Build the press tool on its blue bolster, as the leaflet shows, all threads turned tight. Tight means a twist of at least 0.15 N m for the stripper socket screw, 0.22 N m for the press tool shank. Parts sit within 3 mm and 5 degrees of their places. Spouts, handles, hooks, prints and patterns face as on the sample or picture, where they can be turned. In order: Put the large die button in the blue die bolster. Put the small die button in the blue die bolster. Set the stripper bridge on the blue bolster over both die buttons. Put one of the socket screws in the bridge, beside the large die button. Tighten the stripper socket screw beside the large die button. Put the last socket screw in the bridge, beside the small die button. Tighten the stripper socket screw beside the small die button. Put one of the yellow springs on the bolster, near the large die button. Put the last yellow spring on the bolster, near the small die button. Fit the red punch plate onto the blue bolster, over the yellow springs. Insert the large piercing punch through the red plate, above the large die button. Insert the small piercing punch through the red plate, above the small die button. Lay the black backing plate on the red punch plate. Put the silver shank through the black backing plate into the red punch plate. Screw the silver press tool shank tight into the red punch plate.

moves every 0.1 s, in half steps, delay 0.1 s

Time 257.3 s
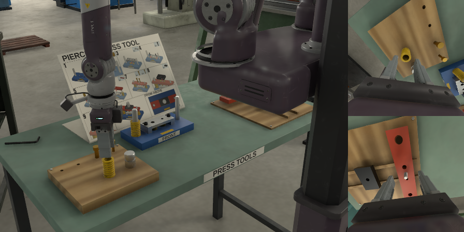C524 R568641625499600500438500579064e578523591 L454630481500600500502500600043e467504476

hold
hold
hold
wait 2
L498508499
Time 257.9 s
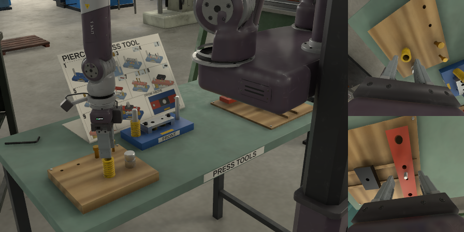C524 R568641625499600500438500579064e578523591 L454630481500600500502500600043e467504476

L498518499
L498528499
L499536497
L499532497
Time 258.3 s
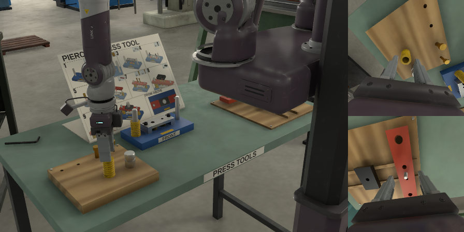C524 R568641625499600500438500579064e578523591 L454635481500600500502500600043e465510477

L501522498
hold
hold
L501498498
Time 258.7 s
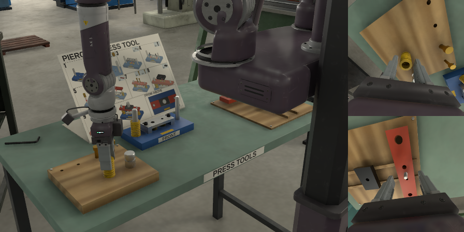C524 R568641625499600500438500579064e578523591 L454639481500600500502500600043e464513477

L501500498500500500460
L501500498500500500460
L499498497500500500460
L499498497500500500490
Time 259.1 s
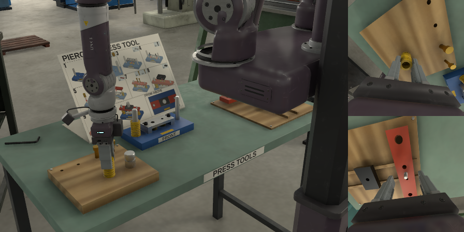C524 R568641625499600500438500579064e578523591 L454639481500600500502500600031e464513477

L501498498500500500490
L501498498500500500490
hold
hold
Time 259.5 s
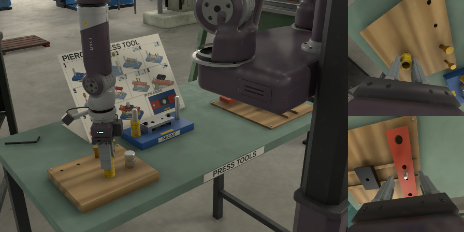C524 R568641625499600500438500579064e578523591 L454639481500600500502500600031e464513477

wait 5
L503496499
hold
hold
hold
L501488498
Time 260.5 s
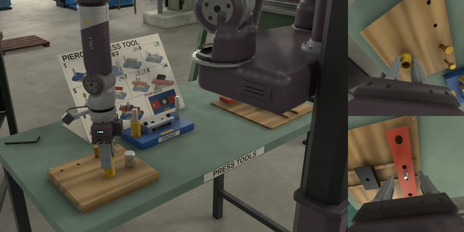C524 R568641625499600500438500579064e578523591 L454639481500600500502500600031e464513477

L502474501
L505452508e522458499
L512434519e539442505
Re501502498 L526432542e544440524
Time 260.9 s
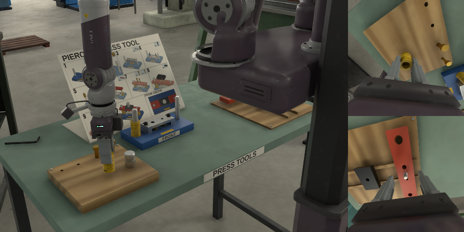C524 R568641625500600500438500579064e578523591 L454632483500600500502500600031e469504477

L537440562
L542452577
L545466584501502498500
L549476588
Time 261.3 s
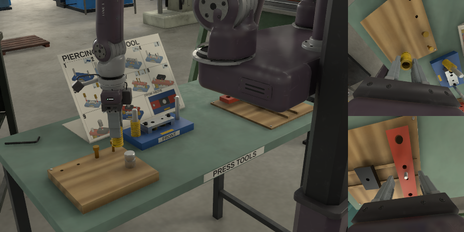C524 R568641625499600499438500579064e578523591 L462620497499600499502501600031e479495487

L549482588
L548484590
L550488591
L550490591502502501500
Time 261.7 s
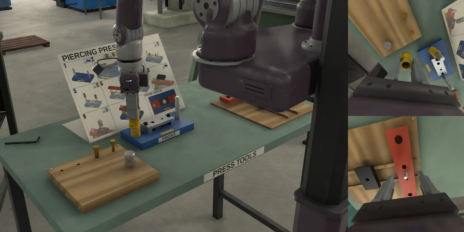C524 R568641625499600500438500579064e578523591 L473616516500600500502500600031e490494499

L550490591
L552488592501502498500
L551490589
L550490591
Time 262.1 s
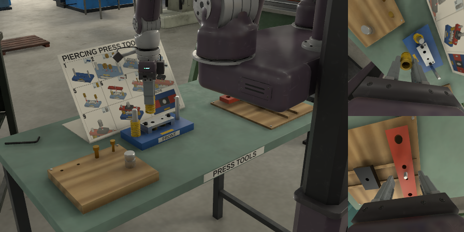C524 R568641625499600500438500579064e578523591 L483614536499600499504501600031e499495509

L548490590
L548490590503502499500
L548492590
L545496584
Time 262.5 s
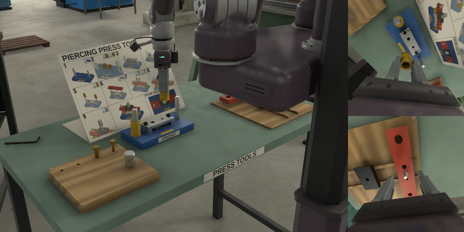C524 R568641625499600500438500579064e578523591 L494612556500600500505500600031e507500517

L538502568
L526510546
L513514522
L504510505
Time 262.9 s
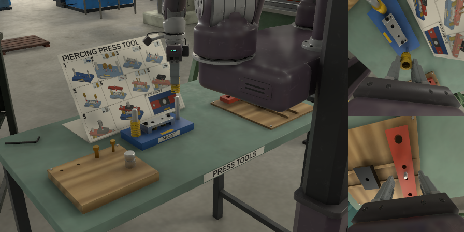C524 R568641625499600499438500579064e578523590 L501613568500600500505500600031e511506522

hold
hold
hold
hold
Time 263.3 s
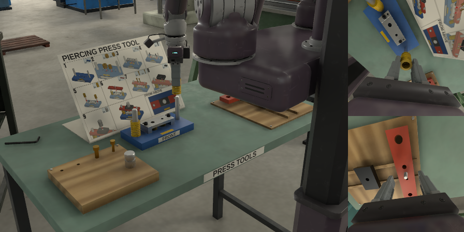C524 R568641625499600499438500579064e578523591 L501614569500600500505500600031e511506522

hold
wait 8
L500504496
L501512494
L501516494
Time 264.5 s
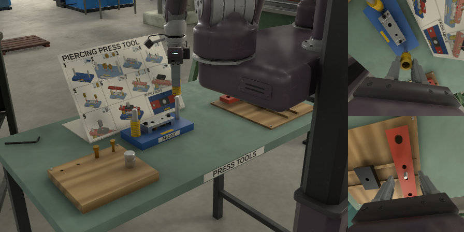C524 R568641625499600499438500579064e578523591 L501616569500600500505500600031e511507522

L500518496
L499524497
L499532497
L499546497
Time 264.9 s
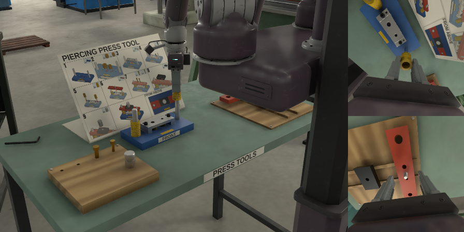C524 R568641625499600500438500579064e578523591 L501622569500600500505500600031e511512524

L501556498
L501560498
L499558497
L499546497
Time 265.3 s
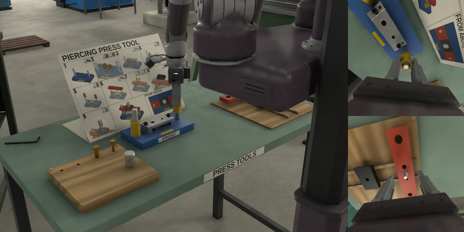C524 R568641625499600500438500579064e578523591 L501635569500600500505500600031e510523526

L499528497501500498500
L500512496
hold
hold
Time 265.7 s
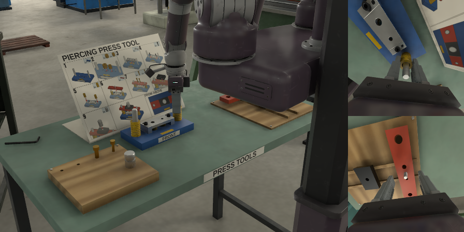C524 R568641625499600500438500579064e578523591 L501639569501600500505500600031e510527526

R499506497
R499516495
R497526493
R496534495
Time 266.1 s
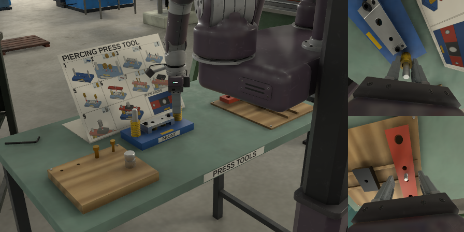C524 R568644625499600499438500579064e577526591 L501639569501600500505500600031e510527526

R499530495
R499520497
hold
hold
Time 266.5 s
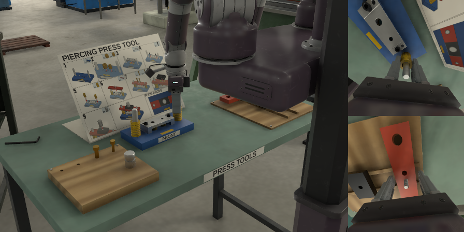C524 R568649625499600499438500579064e577531591 L501639569501600500505500600031e510527526

R500498496500500500460
R502498497500500500460
R501498498500500500460
R501496498500500500490
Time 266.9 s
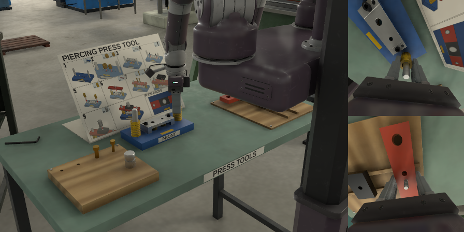C524 R568650624499600499438500579050e577531591 L501639569501600500505500600031e510527526

R501496498500500500490
R501496498500500500490 L501498498
hold
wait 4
L499498497500500500510
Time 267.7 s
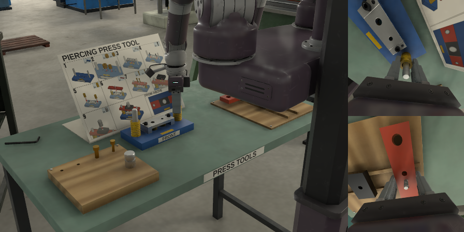C524 R568650624499600499438500579050e577531591 L501639569501600500505500600031e510527526

hold
hold
hold
R499490497 L499492497
R499478497 L499480497
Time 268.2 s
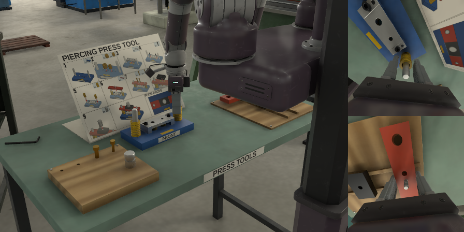C524 R568650624499600499438500579050e577531591 L501639569501600500505500600041e510527526

R493454496 L500462496
R484422495 L501442494
R464404483 L501430494
R438408472 L499428495
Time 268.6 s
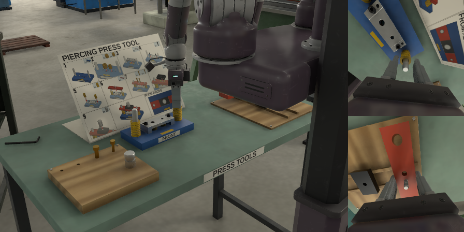C524 R566640624499600499438500579050e575519589 L501630569501600500505500600041e510516525

R415430463 L494440480500500500489
R404446458502498501500 L485454456
R401456454 L473474430
R402464450 L462494409
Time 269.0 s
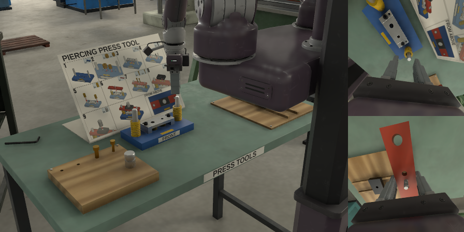C524 R548628616500600500438500578050e563510582 L499618563501600501505499600041e508505519

R402468445500498500500 L455506398
R402470443 L449512399
R400472442 L443516402499498502500
R404474439 L438518406
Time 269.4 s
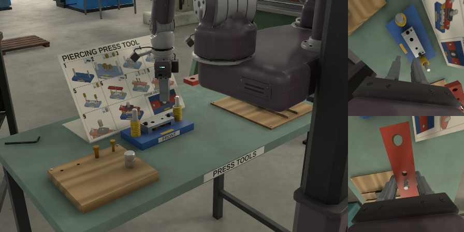C524 R528623605500600500437500578050e550508573 L489620543501600501505499600030e499501512

R406474438 L432516412
R407474434 L427516416
R409472431501498503500 L421516422
R412472430 L416518426499498502500
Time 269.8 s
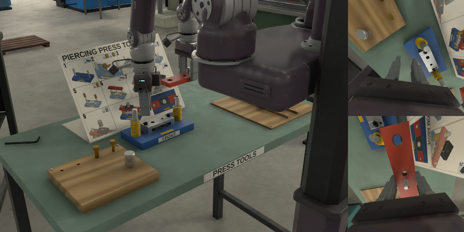C524 R508620592500600500437500578050e540507563 L473624525501600500504500600030e486502503

R413472428 L412518433
R415474428500498500500 L408518439
R417476424 L408518447499498502500
R418476422 L415520455
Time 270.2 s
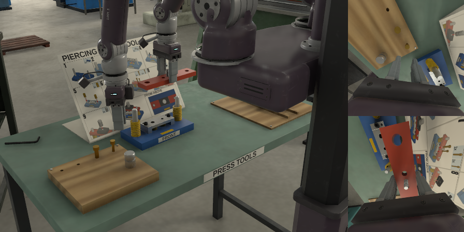C524 R490617577501600500436501577050e531509552 L454628511501600500503500600030e473507493

R426484425 L434522467
R434496432 L459520480
R453508450 L482514491
R476516474
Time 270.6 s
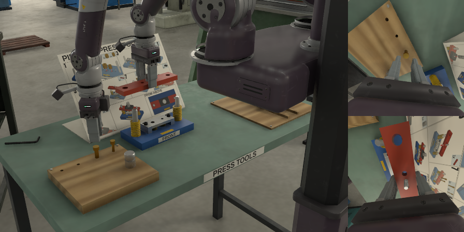C524 R474617561501600500436501577050e524515543 L441633505501600500502500600030e467513489

R495512492
hold
hold
R501488498
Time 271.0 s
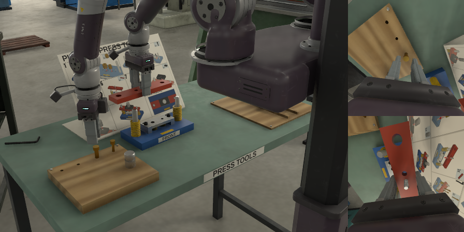C524 R473620560500600500436500577050e523517543 L441633505500600500502500600030e467513489

hold
hold
R504490500
R508490502 L506496501
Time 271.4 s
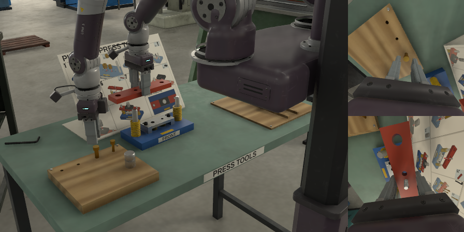C524 R472620560500600500436500577050e523518543 L441633505500600500502500600030e467513489

L506496501
hold
hold
hold
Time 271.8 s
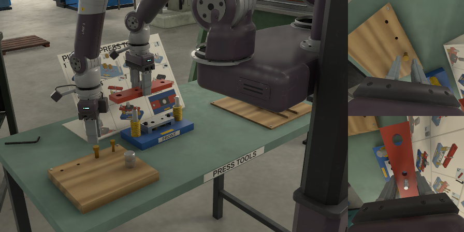C524 R473620560500600500436500577050e523517543 L441633505500600500502500600030e467513489

hold
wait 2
R513490494
R525492485
R543494475500498500500
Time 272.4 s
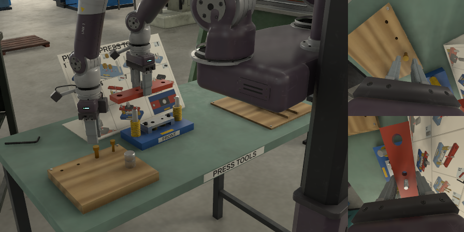C524 R475621559500600500436500577050e524516542 L441633505500600500502500600030e467513489

R555496468
R551498470
R540500477500500500500
R522504487
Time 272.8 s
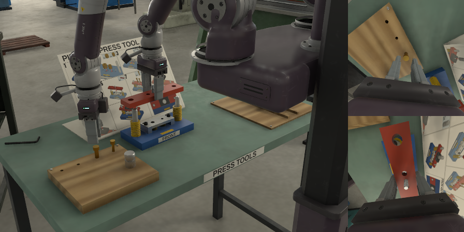C524 R484622553499600500436500576050e526510540 L442633505500600500502500600030e467513489

R510508495
R505508499
R503508499
R503510499
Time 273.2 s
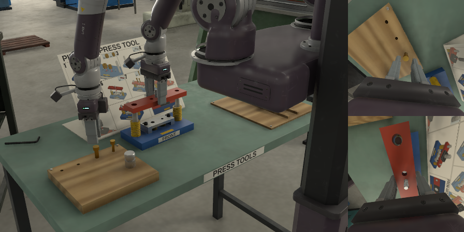C524 R485626552500600500435500576050e526512540 L441633505500600500502500600030e467513490

R503514499
R504522498
R503526499
R503522499
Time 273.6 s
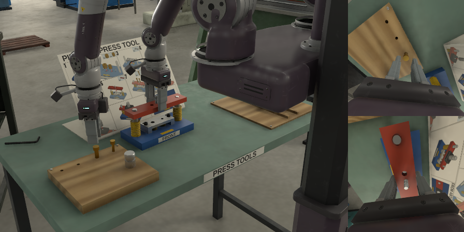C524 R485633552499600500436500577050e524518540 L441633505500600500502500600030e467513489

R503516499
hold
R504496498
hold
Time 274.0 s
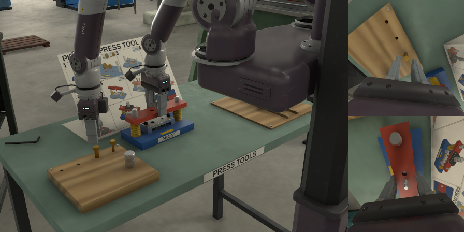C524 R485635552500600500436500577050e524521540 L442633505500600500502500600030e467513490

hold
L503504499
L504512500
L504522500
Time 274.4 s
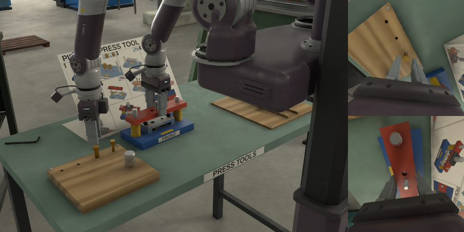C524 R485635552500600500436500576050e524521540 L442635505500600500502500600030e467514490

L503528499
L504524498
L503514499
L503506499
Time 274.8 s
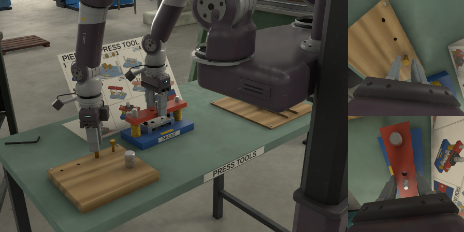C524 R485635552500600500436500577050e524520540 L442640505500600500502500600030e466519490

hold
hold
L504498498500500500470
hold
hold
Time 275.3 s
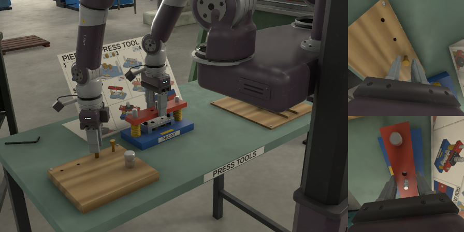C524 R485635552500600500436500577050e524521540 L442640505500600500502500600017e466519490

hold
hold
hold
R503490499
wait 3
R503490499500500500500
hold
hold
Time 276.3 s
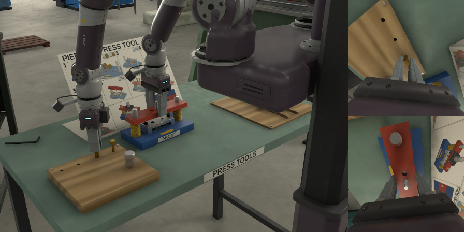C524 R485635552500600500436500577050e524520540 L442640505500600500502500600016e466519490

hold
R503498499500500500510
hold
R505498499
hold
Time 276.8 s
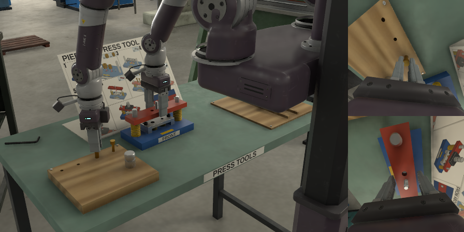C524 R485635552500600500436500577060e524521540 L442640505500600500502500600016e466519490

R504498500 L503494502
R503488499499500502500 L503484502
R503474499 L503468499
R504454500 L503448499
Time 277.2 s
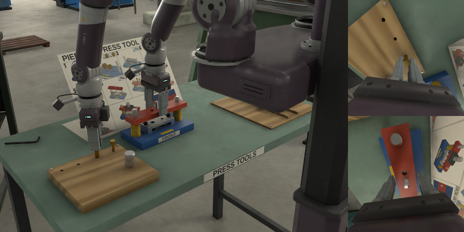C524 R485633552499600499436500577060e524518541 L442637505500600500502500600016e467516490

R511436505500498500504 L502434508500498500500
R536432515500500500500 L507430535500488500500
R561442527 L513434564500480500500
R584464539500502500500 L521444585500472500500
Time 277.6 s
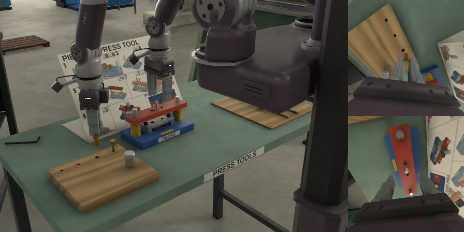C524 R492620555499600499436500577064e530505542 L443624512500600500494500600016e471506492

R598486547501502498500 L529454595500468500500
R604502549501502498500 L542460596500468500500
R602510548501502498500 L552462592501468498500
R600518547501502498500 L564462583501466498500
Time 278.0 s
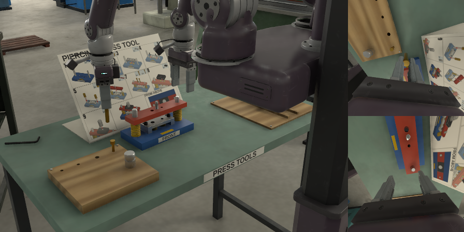C524 R512619565499600500437499578064e539498551 L451615532500600500471500596016e480502502

R603522546501504498500 L574462575500466500500
R603524546 L583464564500466500500
R600524547500502500500 L589466554503466499500
R600524547500502500500 L591476543501468498500
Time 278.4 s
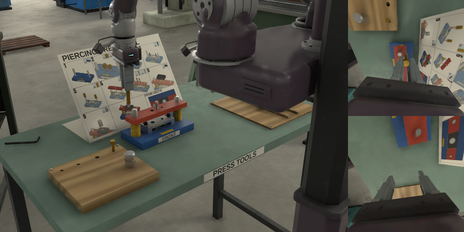C524 R533624575499600499439500579064e549500562 L468607547499600500448500585016e492497509

R601524545501502498500 L582492531501472498500
R603524546501502498500 L558520516501480498500
R603524546501504498500 L532540505500490500500
R603524546 L512542500
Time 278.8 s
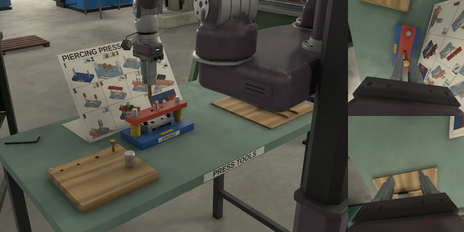C524 R554629586499600499440500580064e563504573 L481611552500600500436500577016e499498513

R601526545501502498500 L504532498
R601524545501502498500 L499516497
R601524542
R591526539501502498500
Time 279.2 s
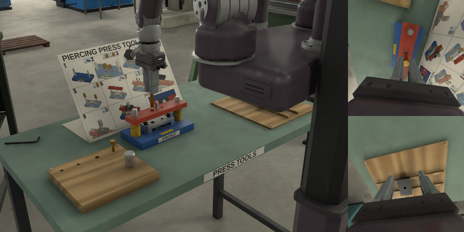C524 R575634596499600499441500581064e580509581 L481615552500600500436500577016e498502514

R579528532
R553526521501502498500
R529520510
R511510505
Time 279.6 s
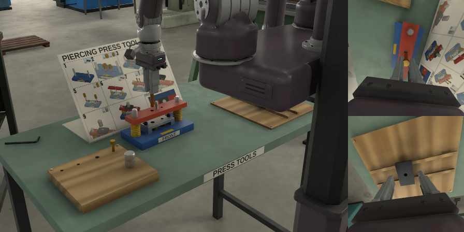C524 R586640601499600499442500581064e589515585 L481615552499600500436500577016e498502514

hold
hold
hold
hold
